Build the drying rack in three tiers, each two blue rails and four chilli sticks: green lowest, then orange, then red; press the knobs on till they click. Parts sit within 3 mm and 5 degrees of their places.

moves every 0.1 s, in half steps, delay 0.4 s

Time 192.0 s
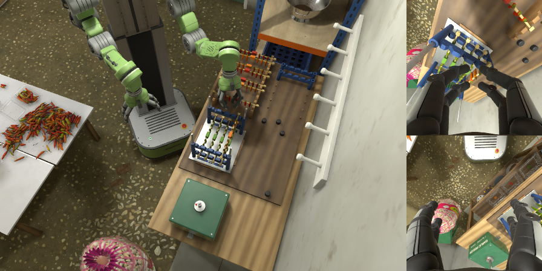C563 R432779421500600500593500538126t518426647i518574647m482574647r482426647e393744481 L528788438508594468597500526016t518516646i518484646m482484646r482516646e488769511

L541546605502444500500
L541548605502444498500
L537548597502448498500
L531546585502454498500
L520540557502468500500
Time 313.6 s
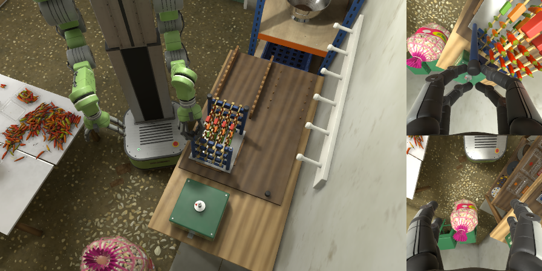C563 R397779396500600500599500515126t518426647i518574647m482574647r482426647e373744463 L487777391510591459597500523019t518516647i518481647m482490644r482510645e468765478

L498480502t500503500i500497500m500496500r500504500
L498478502t500506499i500494499m500490501r500510501
L498482502i500496499m500490501r500510501
L498488502t500503500i500499500m500492502r500508502
Lr500505501
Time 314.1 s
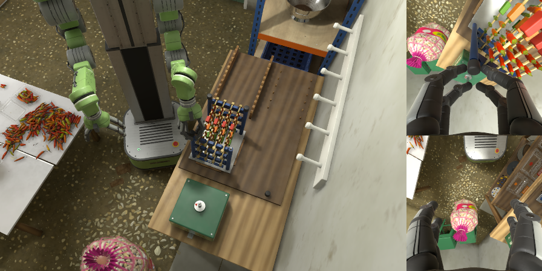C563 R397779396500600500599500515126t518426647i518574647m482574647r482426647e373744463 L487775391510591459597500524023t518519647i518479647m482489644r482511645e468764478

Li500501500m500498501
hold
Lt500496500i500503500m500503500r500497500
Lt500494500i500505500m500505500r500495500
Lt500494500i500505500m500505500
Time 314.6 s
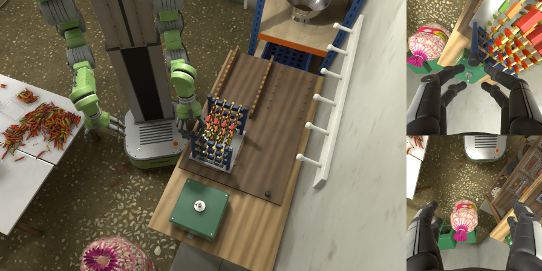C563 R397779396500600500599500515126t518426647i518574647m482574647r482426647e373744463 L487772391510591459597500523033t518524647i518475647m482477647r482523646e468762476

Lt500494500i500505500m500505500r500495500
Lt500494500i500505500m500505500r500495500
Lt500494500i500505500m500505500r500495500
Lt500494500i500505500m500505500r500495500
Lt500494500i500505500m500505500r500495500
Lt500494500i500505500m500505500r500495500
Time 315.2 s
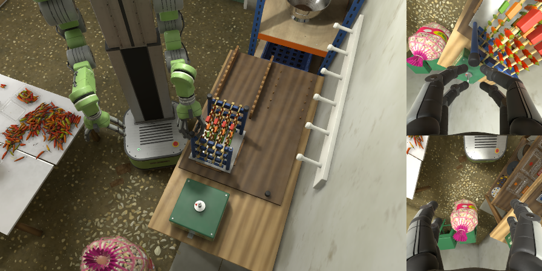C563 R397779396500600500599500515126t518426647i518574647m482574647r482426647e373744463 L487772391510591459597500523019t518516647i518482647m482483647r482518646e468762476

Lt500494500i500505500m500505500r500495500
L498500502i500506500m500505500r500495500
L498506502i500506500m500505500r500495500
L500510502t500498499i500503499m500502499r500498499
L500514502t500492496i500511495m500510495r500491496
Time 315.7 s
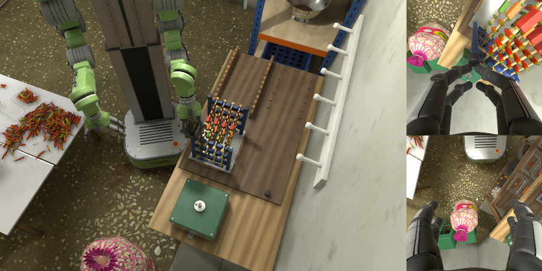C563 R397779396500600500599500515126t518426647i518574647m482574647r482426647e373744463 L487772391510591459597500523002t518507647i518489647m482490647r482511647e468762476

L500520502t500486492i500520489m500519489r500481490
L500524502t500478486i500532480m500531480r500469480
L502528500r500470481
L502526500
L502526500t501479488
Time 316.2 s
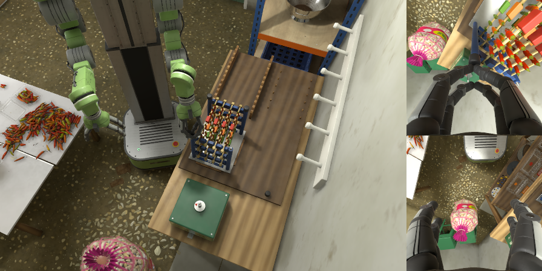C563 R397779396500600500599500515126t518426647i518574647m482574647r482426647e373744463 L487772391510590458597500524000t518504646i518492646m482495646r482506646e468763477

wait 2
L502506500t501483490i500527485m500525484r500475484
L502486500t501498497i500510494m500508494r500491494
L502468500t501515500i500490500m500488500r500511500
L500458504t500520501i500482501m500480501r500519501
L498470506m500482502
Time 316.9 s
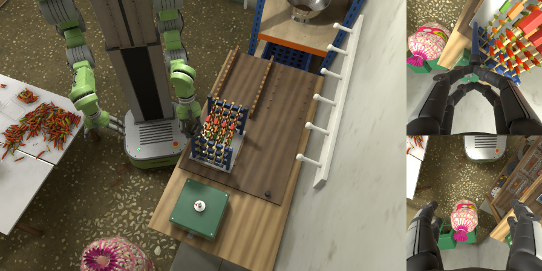C563 R397779396500600500599500515126t518426647i518574647m482574647r482426647e373744463 L487773391510590458597500523000t518503645i518493645m482496645r482505646e468764477

Lt500509501
hold
hold
hold
hold
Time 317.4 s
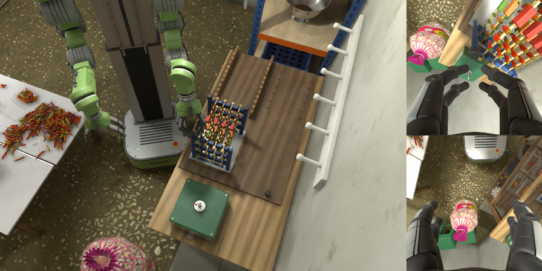C563 R397779395500600500599500515126t518426647i518574647m482574647r482426647e373744463 L487767391510591459597500523025t518521646i518480646m482480646r482520646e469760474

hold
L500500504
hold
hold
hold
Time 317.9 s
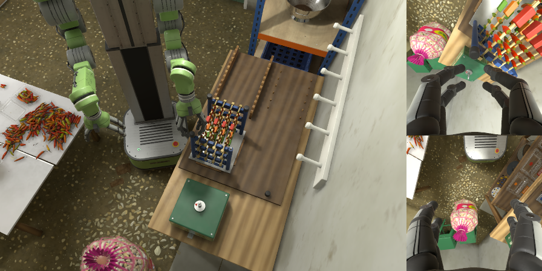C563 R397779395500600501599500515126t518426647i518574647m482574647r482426647e373744463 L487767391510591459597500523032t518524647i518476646m482476646r482525646e469760474

B502499500
B508496500
B515491500
B523487500
B531483500
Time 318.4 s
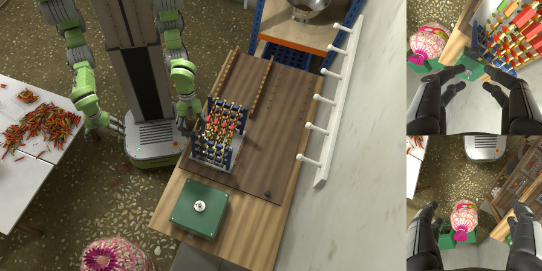C563 R397779396500600500599500515126t518426647i518574647m482574647r482426647e373744463 L487767391510591459597500523032t518524647i518476646m482476646r482525646e469760474

B538479500
B543475499
B548472500
B552470500
B555468499
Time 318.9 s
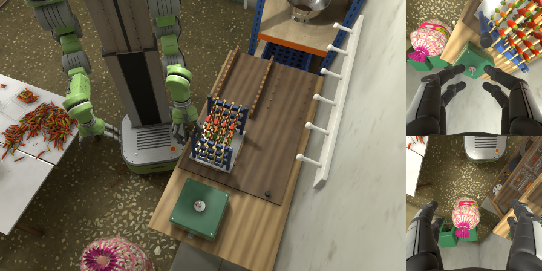C563 R392779384500600500599500515126t518426647i518574647m482574647r482426647e369745453 L482766380510590458597500523033t518524647i518476646m482476646r482525646e464760464

B556467500
B557465499
B556466498
B554468498
B551471499
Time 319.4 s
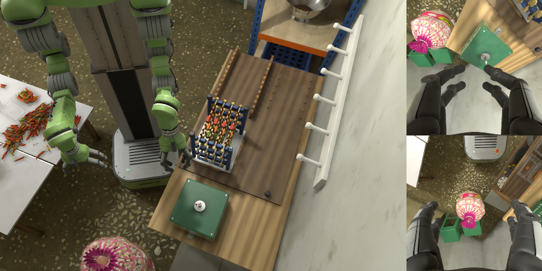C563 R381778357500600499599501515126t518426647i518574647m482574647r482426647e357745425 L471765352509590457597501523033t518524647i518476646m482476646r482525646e453760435

B547473498
B543476499
B538479500
B531482500
B523486499
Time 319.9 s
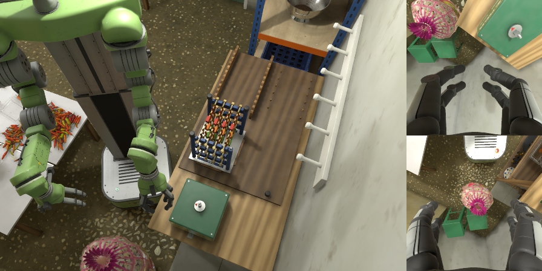C563 R368779321500600501599500514126t518426647i518574647m482574647r482426647e344745391 L458767315509591459597500523033t518524647i518476646m482476646r482525646e440760402

B516490499
B509495500
hold
L502500504
hold
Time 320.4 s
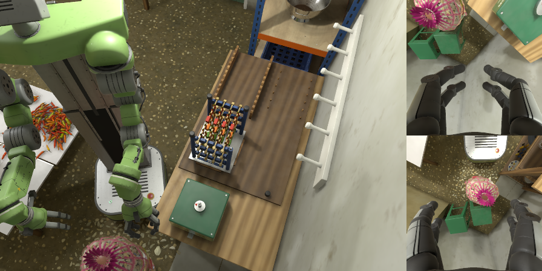C563 R357780302501600501599499514126t518426647i518574647m482574647r482426647e335745373 L447767296510591459598499522033t518524647i518476646m482476646r482525646e431760382

hold
hold
hold
hold
hold
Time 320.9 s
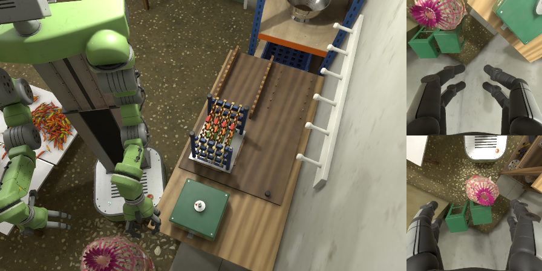C563 R359778303500600500599500514126t518426647i518574647m482574647r482426647e334745370 L449766297509590458597500522033t518524647i518476646m482476646r482525646e430760379

L520504513
L543508523
L569518536
L591524545
L601528551
